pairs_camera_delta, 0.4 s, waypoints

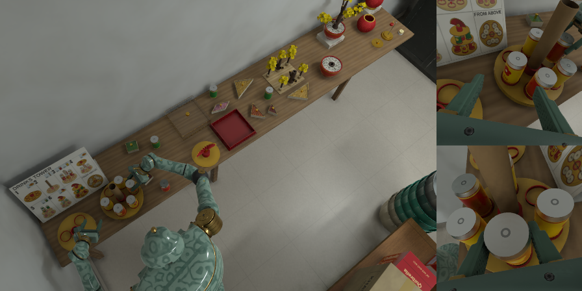R -502 227 1886, -63 68 37, -60 -73 32, 52. L -653 399 1721, 0 -53 85, 100 3 2, 70. Base. Camera 1942, 4 -42 -91

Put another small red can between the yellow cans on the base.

R: position x=-2 y=+3 z=+5 rotation rx=+0.0 ry=-0.1 rz=-0.4 grip=-8 | L: position x=+0 y=+0 z=+0 | base forward=+0 left=+0 turn_left=+0.0
